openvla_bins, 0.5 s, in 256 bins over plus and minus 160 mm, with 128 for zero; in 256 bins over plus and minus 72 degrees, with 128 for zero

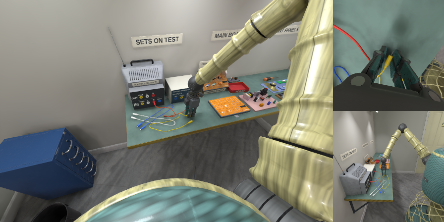R 158 17 820, 0 71 70, 29 67 -68, 21. Camera 614, 0 -71 -70

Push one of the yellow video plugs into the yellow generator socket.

114 118 112 128 128 128 47
